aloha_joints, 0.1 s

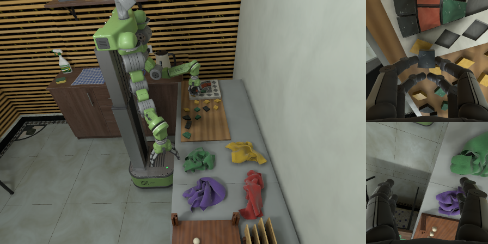R joints 68 -2 55 64 112 157 27, 244 -606 179, 0 0 -100, 96 28 0, 126, tips 18 -74 147, 18 74 147, -18 74 147, -18 -74 147. L joints -8 -16 42 81 128 138 -63, 436 145 78, -1 -1 -100, 95 -32 -1, 29, tips 18 21 147, 18 -24 147, -18 -9 142, -18 8 142. Torso joints 803. Base. Camera 403 -1346 1129, -4 74 -68, 100 0 -6
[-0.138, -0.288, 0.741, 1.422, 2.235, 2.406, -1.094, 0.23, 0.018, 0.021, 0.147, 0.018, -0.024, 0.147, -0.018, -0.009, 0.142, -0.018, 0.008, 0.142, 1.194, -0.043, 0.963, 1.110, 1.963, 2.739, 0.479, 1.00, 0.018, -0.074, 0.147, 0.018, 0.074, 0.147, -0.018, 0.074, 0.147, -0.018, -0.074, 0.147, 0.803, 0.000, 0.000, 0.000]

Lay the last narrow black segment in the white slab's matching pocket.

[-0.068, -0.219, 0.679, 1.424, 2.225, 2.410, -0.796, 0.11, 0.018, 0.011, 0.143, 0.018, -0.008, 0.142, -0.018, -0.008, 0.142, -0.018, 0.008, 0.142, 1.194, -0.044, 0.964, 1.110, 1.963, 2.739, 0.479, 1.00, 0.018, -0.074, 0.147, 0.018, 0.074, 0.147, -0.018, 0.074, 0.147, -0.018, -0.074, 0.147, 0.803, 0.000, 0.000, 0.000]
